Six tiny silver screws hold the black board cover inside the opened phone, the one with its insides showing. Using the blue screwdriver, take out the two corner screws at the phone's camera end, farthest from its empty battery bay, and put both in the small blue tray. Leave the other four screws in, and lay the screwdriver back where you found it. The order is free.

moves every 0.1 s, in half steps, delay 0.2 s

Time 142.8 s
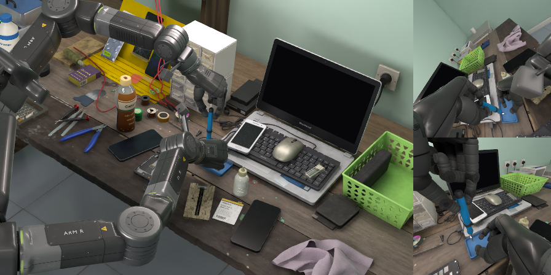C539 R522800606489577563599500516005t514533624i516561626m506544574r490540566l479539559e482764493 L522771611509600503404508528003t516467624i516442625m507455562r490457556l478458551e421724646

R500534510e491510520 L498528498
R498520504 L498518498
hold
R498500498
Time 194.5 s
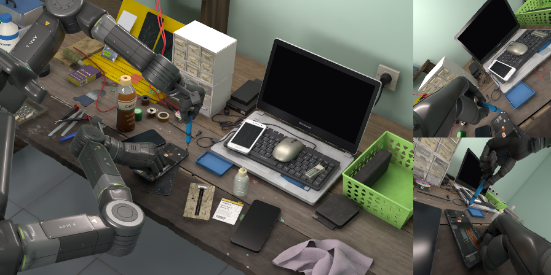C539 R486809594540591514590458512000t521544580i518548625m506544575r490540566l478539560e471776510 L508779617499600507441504419003t515466624i516442626m507455562r490457556l478458551e426716638

L498500498502424502500e563546469
L496496498500462502500
L496492498500514500500
L496492496500566500500
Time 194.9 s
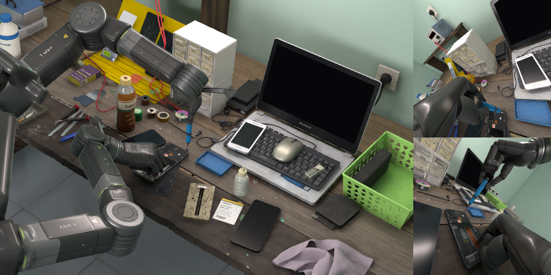C539 R486809594540591514590459512000t521544580i518548625m506544575r490540566l478539560e471776510 L508778617494600505499505400003t515466624i516442626m507455562r490457556l478458551e442722629

L494498496500600500500
L496500496500610500500
L498500496500612500500
L498500496500612500500
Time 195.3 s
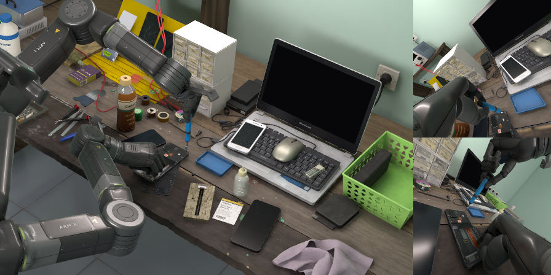C539 R486808594540591514590458513000t521544580i518548625m506544575r490540566l478539560e471776510 L507777617497600507450504414003t515466624i516442626m507455562r490457556l478458551e434722636

L496500496500610498500e421550560
L496500498498602498500
L496500500498596498500
L498498500498590498500
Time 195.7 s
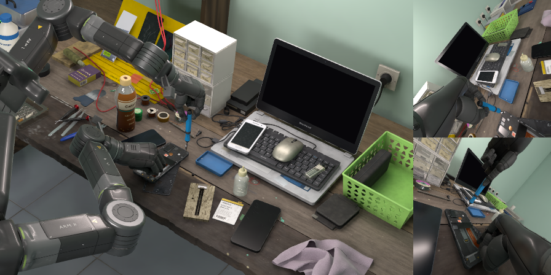C539 R486809594540591514590459513000t521544580i518548625m506544575r490540566l478539560e471776510 L507777617502600507403504476003t515466624i516442626m507455562r490457556l478458551e417729649

L498500500498584498500
L500500500498582500500
L500500500498584500500
L498500500500586500500
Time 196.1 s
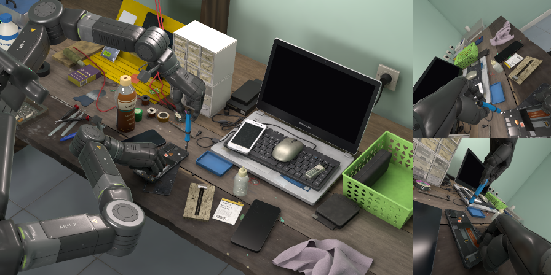C539 R486809594540591514590458513000t521544580i518548625m506544575r490540566l478539560e472776510 L507777617506600504408504539003t515466624i516442626m507455562r490457556l478458551e410735654

L498500500500594500500
L498500498500602500500
L498502498498608500500t502486495i502514495
L500502500500610500500
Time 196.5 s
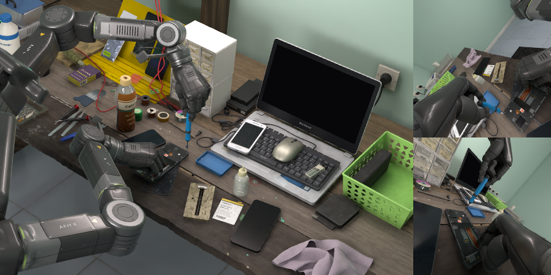C539 R486809594540591514590458513000t521544580i518548625m506544575r490540566l478539560e472776510 L507777617506600499452504587003t515466624i516442626m507455562r490457556l478458551e417738652

L500500498500580500500
L498500496500536500500
hold
hold
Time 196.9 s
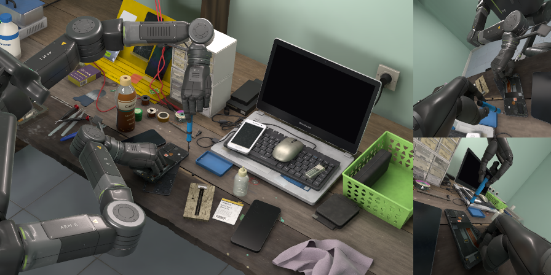C539 R487809594540591514590459512000t521544580i518548625m506544575r490540566l478539560e472776510 L507777617505600494514505599003t515466624i516442626m507455562r490457556l478458551e436739642

hold
hold
hold
L498502498
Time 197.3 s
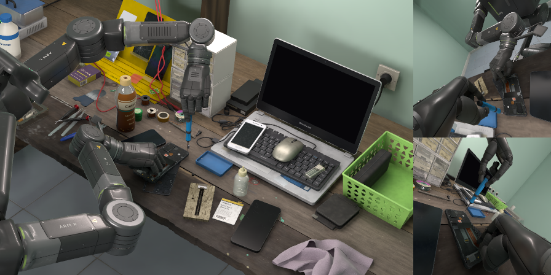C539 R486809594540591514590458513000t521544580i518548625m506544575r490540566l478539560e471776510 L507777617505600494515505599003t515466624i516442626m507455562r490457556l478458551e437739641

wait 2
L498502496
L496504496
hold
L496504498
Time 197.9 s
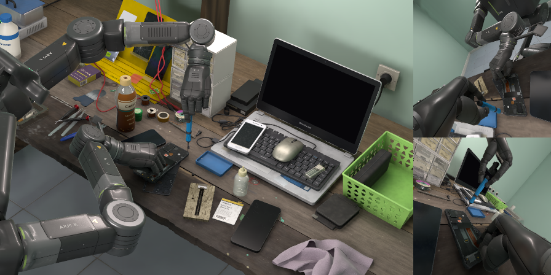C539 R486809594540591514590459513000t521544580i518548625m506544575r490540566l478539560e472776510 L507778617505600494515505599003t515466624i516442626m507455562r490457556l478458551e437739641

L498506496
L498508496
hold
hold
